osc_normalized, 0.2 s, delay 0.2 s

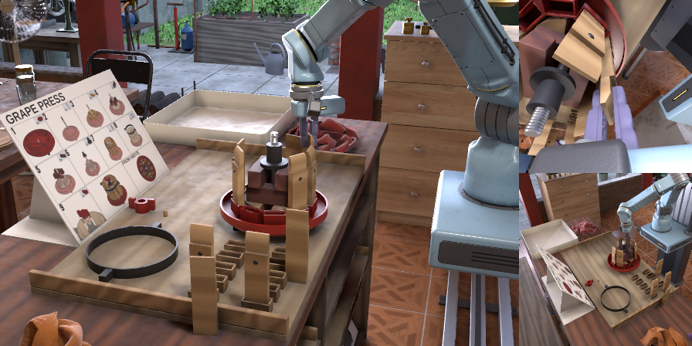R 452 80 188, -6 8 -99, -81 -58 0, 8. Base. Camera 167 1302 621, 28 -88 -37, -95 -30 0

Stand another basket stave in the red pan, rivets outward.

[0.000, 0.000, -0.030, 0.000, 0.000, 0.000, 1.00, 0.000, 0.000, 0.000]
